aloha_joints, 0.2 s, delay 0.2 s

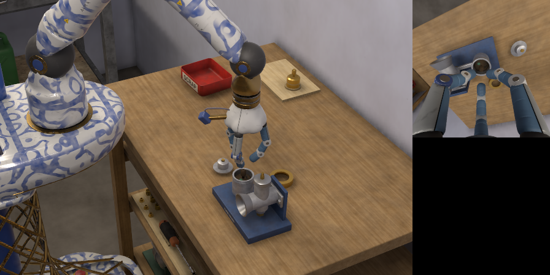R joints 48 32 2 101 -2 47 -84, 387 -337 132, 0 0 -100, 77 64 0, 24, tips 0 -20 147, 17 10 147, -17 10 146. Torso joints 569. Base. Camera -232 -1397 1094, 36 72 -60, 90 -45 0
[0.831, 0.553, 0.038, 1.768, -0.027, 0.820, -1.472, 0.17, 0.000, -0.020, 0.147, 0.017, 0.010, 0.147, -0.017, 0.010, 0.146, 0.569, 0.000, 0.000, 0.000]

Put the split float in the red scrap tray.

[0.829, 0.608, 0.037, 1.783, -0.030, 0.750, -1.470, 0.12, 0.000, -0.016, 0.147, 0.014, 0.008, 0.147, -0.013, 0.007, 0.146, 0.569, 0.000, 0.000, 0.000]
